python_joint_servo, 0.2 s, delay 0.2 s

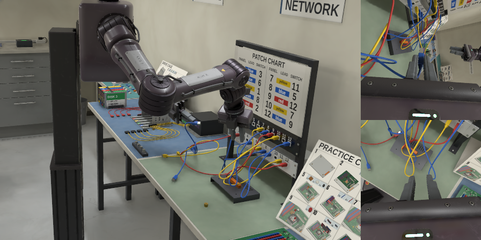R joints 32 61 -33 106 -74 -14 65, 492 -248 284, 27 32 -91, 77 -64 0, 23. L joints -21 50 -19 107 -21 19 94, 414 131 217, 54 -80 -27, -15 -40 90, 11. Torso joints 926. Base. Camera 15 -1594 805, 19 93 -31, 98 -18 4
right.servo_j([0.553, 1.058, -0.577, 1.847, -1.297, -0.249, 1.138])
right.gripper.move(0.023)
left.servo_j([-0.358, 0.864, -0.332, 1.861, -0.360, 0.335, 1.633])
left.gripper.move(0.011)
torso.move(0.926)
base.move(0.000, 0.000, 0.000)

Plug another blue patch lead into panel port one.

left.servo_j([-0.435, 0.731, -0.243, 1.880, -0.247, 0.314, 1.761])
left.gripper.move(0.000)
